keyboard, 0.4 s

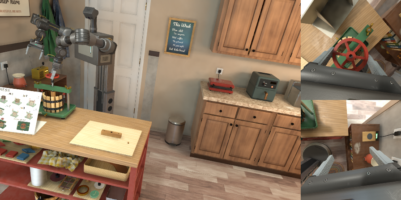R -1009 521 1990, -26 94 -22, -96 -27 -1, 110. L -713 580 1674, -30 94 -13, -39 0 92, 99. Base. Camera 908, 5 38 92, 99 -13 0

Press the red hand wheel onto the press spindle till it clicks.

L> f9 x18
